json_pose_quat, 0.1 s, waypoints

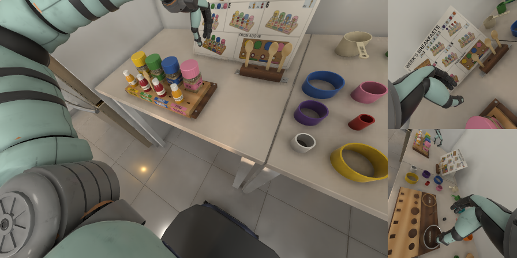R 506 -503 1091, 0 0 -100, 68 74 0, 64, tips 12 1 105, 18 78 105, 4 78 105. L 610 275 965, 7 1 -100, -99 8 -7, 25, tips 13 -21 105, 17 -58 105, 4 -58 105. Base. Head 33 40. Camera 252 46 1151, 35 42 -84, 51 -84 -20
{"right": {"position": [0.506, -0.503, 1.091], "rotation": [0.002, 0.363, 0.932, 0.001], "gripper": 0.064, "thumb": [0.012, 0.001, 0.105], "index": [0.018, 0.078, 0.105], "middle": [0.004, 0.078, 0.105]}, "left": {"position": [0.610, 0.275, 0.965], "rotation": [0.027, -0.678, 0.735, -0.021], "gripper": 0.025, "thumb": [0.013, -0.021, 0.105], "index": [0.017, -0.058, 0.105], "middle": [0.004, -0.058, 0.105]}, "base": [0.000, 0.000, 0.000], "head": [0.578, 0.702]}

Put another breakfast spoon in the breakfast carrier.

{"right": {"position": [0.505, -0.503, 1.091], "rotation": [0.001, 0.362, 0.932, 0.001], "middle": [0.003, 0.078, 0.105]}, "left": {"position": [0.664, 0.209, 0.956], "rotation": [0.032, -0.673, 0.739, -0.025], "thumb": [0.013, -0.022, 0.105], "index": [0.018, -0.057, 0.105]}, "base": [0.000, -0.001, 0.000], "head": [0.571, 0.702]}
